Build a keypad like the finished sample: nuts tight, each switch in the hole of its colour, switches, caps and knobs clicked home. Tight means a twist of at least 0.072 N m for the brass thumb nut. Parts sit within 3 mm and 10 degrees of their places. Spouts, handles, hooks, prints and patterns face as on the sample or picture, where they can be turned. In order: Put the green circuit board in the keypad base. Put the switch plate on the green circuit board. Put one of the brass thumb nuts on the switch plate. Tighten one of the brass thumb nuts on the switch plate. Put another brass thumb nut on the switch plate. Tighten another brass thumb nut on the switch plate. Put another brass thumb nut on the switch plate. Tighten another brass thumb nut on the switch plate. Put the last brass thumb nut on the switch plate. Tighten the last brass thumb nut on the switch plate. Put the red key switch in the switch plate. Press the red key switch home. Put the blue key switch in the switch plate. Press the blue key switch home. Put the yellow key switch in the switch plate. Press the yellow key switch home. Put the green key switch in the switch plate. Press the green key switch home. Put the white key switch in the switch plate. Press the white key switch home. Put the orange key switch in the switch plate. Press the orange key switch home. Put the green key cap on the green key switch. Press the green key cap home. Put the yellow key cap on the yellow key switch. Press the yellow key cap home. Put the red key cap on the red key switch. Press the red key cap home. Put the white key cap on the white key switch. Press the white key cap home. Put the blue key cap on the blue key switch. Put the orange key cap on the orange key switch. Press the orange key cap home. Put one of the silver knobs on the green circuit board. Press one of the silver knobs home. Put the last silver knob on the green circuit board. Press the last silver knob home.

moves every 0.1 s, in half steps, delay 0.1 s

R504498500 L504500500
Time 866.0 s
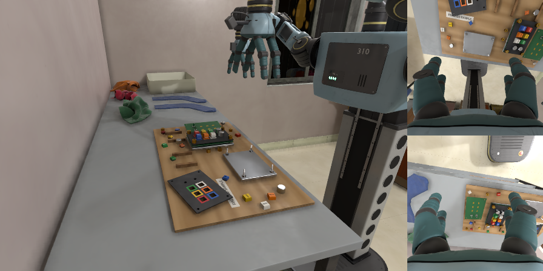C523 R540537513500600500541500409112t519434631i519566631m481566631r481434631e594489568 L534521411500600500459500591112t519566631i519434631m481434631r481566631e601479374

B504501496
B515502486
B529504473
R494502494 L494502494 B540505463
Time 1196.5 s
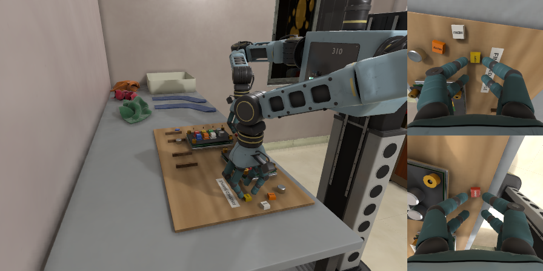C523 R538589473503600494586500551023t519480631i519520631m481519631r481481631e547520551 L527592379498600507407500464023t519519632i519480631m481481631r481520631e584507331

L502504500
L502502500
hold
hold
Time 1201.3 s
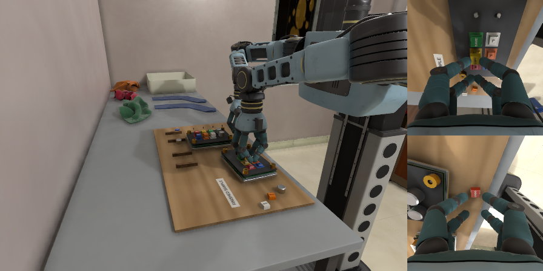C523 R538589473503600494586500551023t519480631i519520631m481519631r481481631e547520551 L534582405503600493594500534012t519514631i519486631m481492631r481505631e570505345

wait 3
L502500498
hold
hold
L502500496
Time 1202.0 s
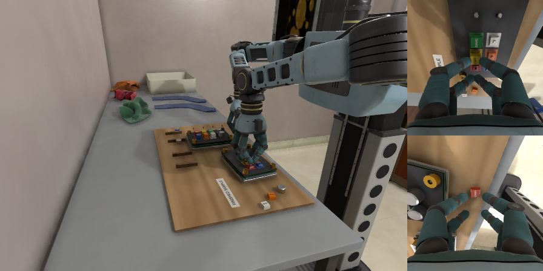C523 R538589473503600494586500551023t519480631i519520631m481519631r481481631e547520551 L534582404503600493594500534012t519514631i519486631m481492631r481505631e570506345

hold
hold
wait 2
L504502502
L506504502
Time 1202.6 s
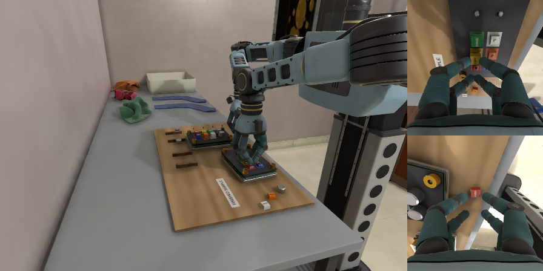C523 R538589473503600494586500551023t519480631i519520631m481519631r481481631e547520551 L534582404503600493594500534012t519514631i519486631m481492631r481505631e570506345

L506506502
L504506500
L502506500
L502506500
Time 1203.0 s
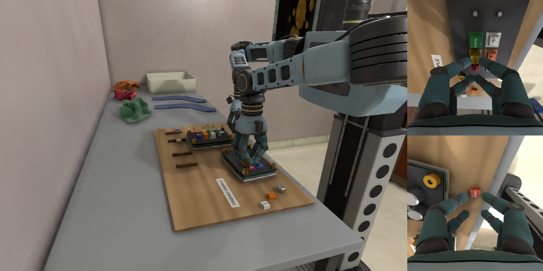C523 R538589473503600494586500551023t519480631i519520631m481519631r481481631e547520551 L535583404503600493594500534011t519514631i519487631m481492631r481505631e570506345

hold
hold
L502500500
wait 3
L502500500
hold
hold
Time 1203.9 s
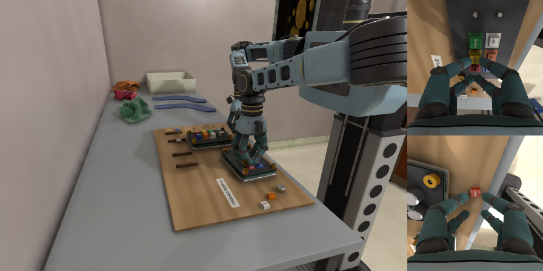C523 R538589473503600494586500551023t519480631i519520631m481519631r481481631e547520551 L535583405503600493594500534011t519514631i519487631m481492631r481505631e570506345

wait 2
Lt500499500i500503499m500502499r500497499
Lt500501500i500499500m500499500r500501500
Lt500502500i500497500m500497500r500503500
Lt500504500i500496500m500496500r500505500
Lt500508500i500493500m500490500r500513500
Lt500506500i500495500
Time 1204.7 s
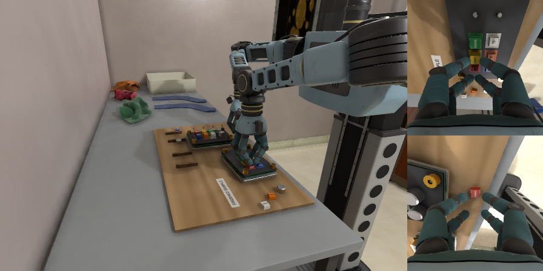C523 R538589473503600494586500551023t519480631i519520631m481519631r481481631e547520551 L535583405503600493594500534017t519517631i519483631m481489631r481509631e570506345

Lt500501500i500498500m500493500
hold
hold
hold
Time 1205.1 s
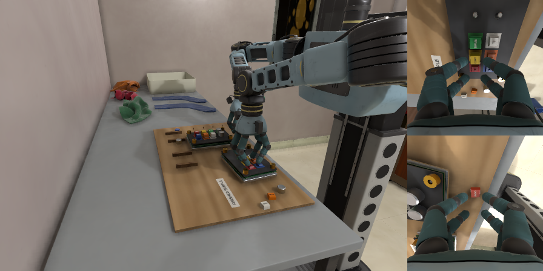C523 R538589473503600494586500551023t519480631i519520631m481519631r481481631e547520551 L535583405503600493594500534023t519519631i519480631m481481631r481519631e570506345

L502498498
L502494498
L504490498
L512486503
L521484507
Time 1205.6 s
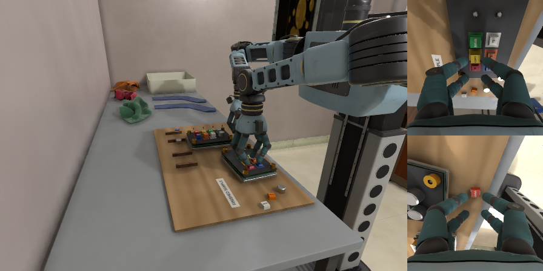C523 R538589473503600494586500551023t519480631i519520631m481519631r481481631e547520551 L535582405503600493594500534023t519519631i519480631m481481631r481519631e570506344

L529490510
L531498510
L523510506
L512516503
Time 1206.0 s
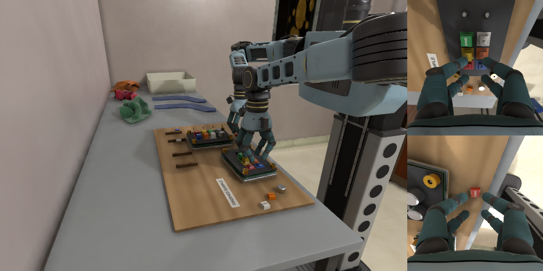C523 R538589473503600494586500551023t519480631i519520631m481519631r481481631e547520551 L539581406502600493594500534023t519519631i519480631m481481631r481519631e571505344

L506520500
L506524500
L506524500500502498500
L506526500i500501501
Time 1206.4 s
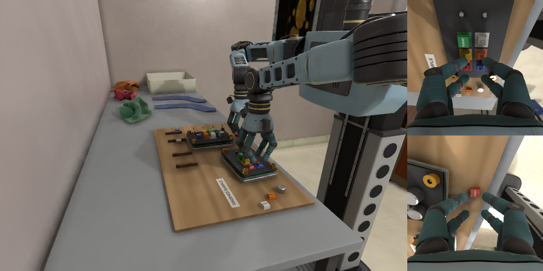C523 R538589473503600494586500551023t519480631i519520631m481519631r481481631e547520551 L539582406500600494594502535023t519519631i519479630m481481631r481519631e571506344

hold
Li500501503
hold
Li500501504
hold
Li500501505
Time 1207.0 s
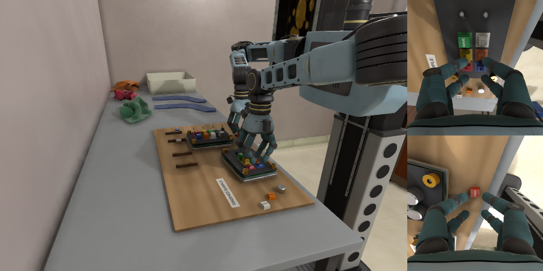C523 R538589473503600494586500551023t519480631i519520631m481519631r481481631e547520551 L539583406499600494594503535023t519519631i519480629m481481631r481519631e571506343

R500502500 L506514502
R500508498500502500500 L506500502
R500512498 L508488493
R500514498 L507476483i500501503
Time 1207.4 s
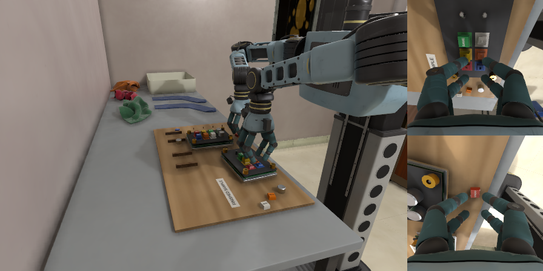C523 R538591473503600494586500550023t519480631i519520631m481519631r481481631e546520551 L540582406500600494594502534023t519519631i519480633m481481631r481519631e571505343

R502512500 L509468455500502496500
R504508500 L512466423502502498500i500500499
R504506500 L514472389504502500500i500500497
L516480362504502500500e604498418
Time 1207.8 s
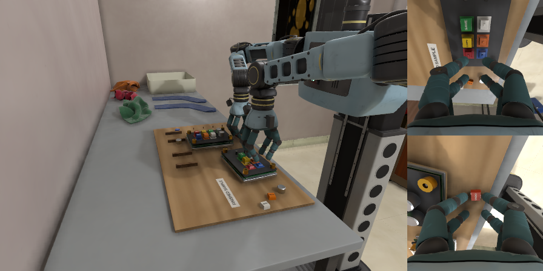C523 R538592473503600494587500550023t519480631i519520631m481519631r481481631e546521551 L541577396501600495594500533022t519519631i519481633m481481631r481519631e579504335

L519488346504502500500e619506421
L520494340502504502500e625512431
L520498338502504502500
L518498338502504502500
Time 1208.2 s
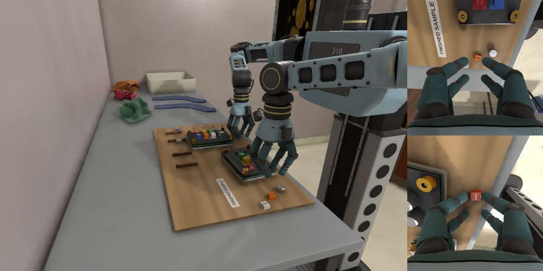C523 R538593473503600494587500550023t519480631i519520631m481519631r481481631e546521551 L543575370501600498595500532022t519519631i519481631m481481631r481519631e600505322

L519500348502502500500
L516500364502502500500
L514502389
L510504415500502500500
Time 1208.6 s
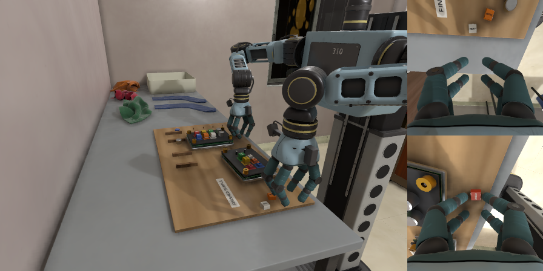C523 R538593473503600494587500550023t519480631i519520631m481519631r481481631e546521550 L545575347500600500595500530022t519519631i519481631m481481631r481519631e615510318

L508506443
L506508469
L503506488
L502504498
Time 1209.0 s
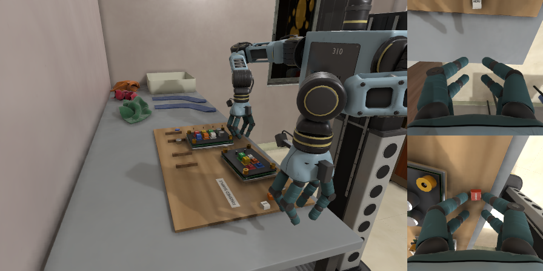C523 R538593473503600494587500550023t519480631i519520631m481519631r481481631e546521550 L546576340500600500596500530022t519519631i519481631m481481631r481519631e618511318

hold
hold
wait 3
L500498504
hold
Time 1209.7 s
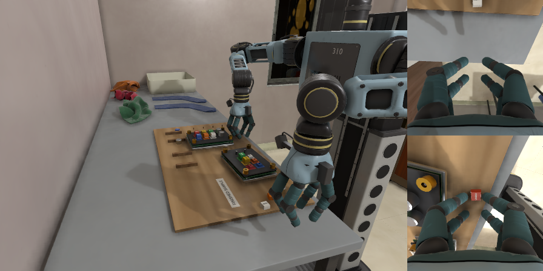C523 R538593473503600494587500550023t519480631i519520631m481519631r481481631e546521550 L546577340500600500595500530022t519519631i519481631m481481631r481519631e618511318

hold
L502498502
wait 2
Rt500505500i500495500m500494500r500504500
hold
Rt500505500i500495500m500494499r500504500
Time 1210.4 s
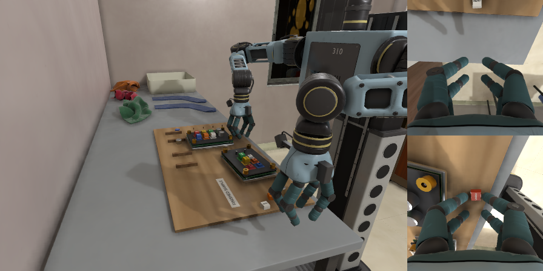C523 R538593473503600494587500550019t519483631i519518631m481517632r481482631e546521550 L546576340500600500596500530022t519519631i519481631m481481631r481519631e618511318

Rt500505500i500495500m500494499r500504500
Rt500502500i500498500m500494500r500504500
Rt500499500i500500499r500504500
Ri500500499m500496500r500504500
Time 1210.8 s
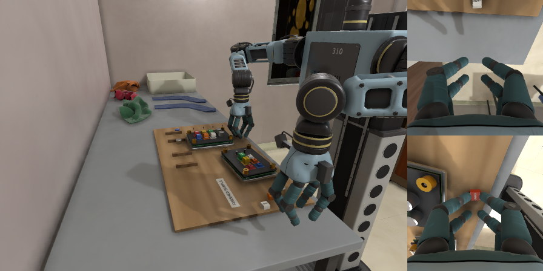C523 R538593473503600494587500550013t519486631i519515632m481510631r481487631e546521550 L546576340500600500595500530022t519519631i519481631m481481631r481519631e618511318

Rm500495500r500504500
Rr500504500
Rr500504500
Rr500505500
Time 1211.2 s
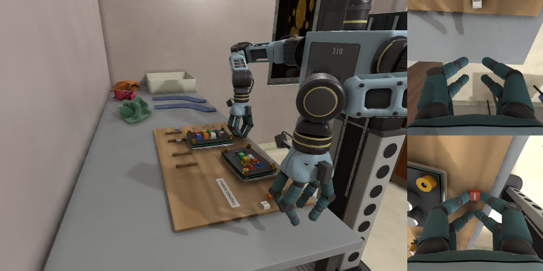C523 R538593473503600494587500550015t519484631i519516631m481506632r481492631e546521550 L546576340500600500595500530022t519519631i519481631m481481631r481519631e618511318

Rt500502499i500498499m500497498r500502499
Rt500505498i500494498m500493496r500505497
Rm500493497r500505497
hold
hold
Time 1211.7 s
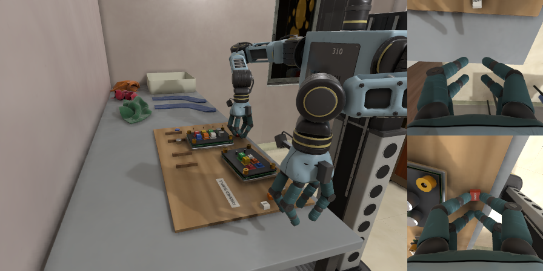C523 R538593473503600494587500550012t519486630i519515630m481505631r481492631e546521550 L546576340500600500595500530022t519519631i519481631m481481631r481519631e618511318

R502480498500502500500
R501460490
R501440464500504500500
R501432434500506500500
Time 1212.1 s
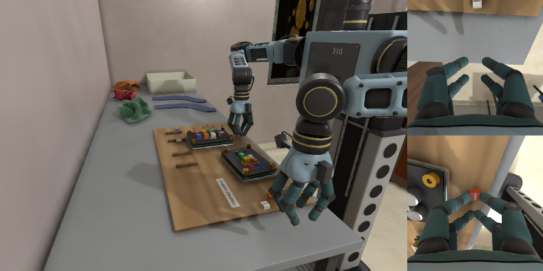C523 R538588471503600494587500549012t519486630i519515630m481505631r481492631e545519549 L546576340500600500595500530022t519519631i519481631m481481631r481519631e618511318

R500438394500508500500
R500450366500510498500e408484370
R501468348500510498500 Le500496500
R502480339500510500500
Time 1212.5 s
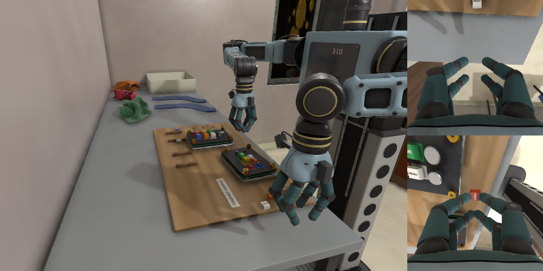C523 R537579452503600494590499545012t519486630i519515630m481505631r481492631e531517531 L546577340500600500595500530022t519519631i519481631m481481631r481519631e618511318

R504490337498510500500
R504494337498510502500
R502498337496510500500
R503500343496510500500
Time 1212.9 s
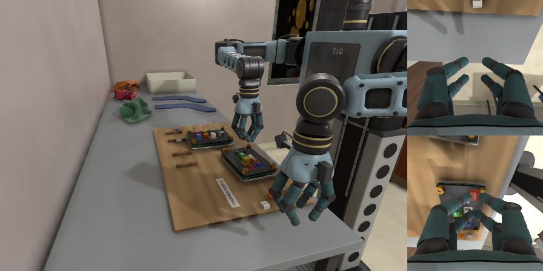C523 R537577424503600495592499539012t519486630i519515630m481505631r481492631e524517503 L546577340500600500596500530022t519519631i519481631m481481631r481519631e618510318

R502502358496510500500
R503506377498510502500
R501512408
R501518436
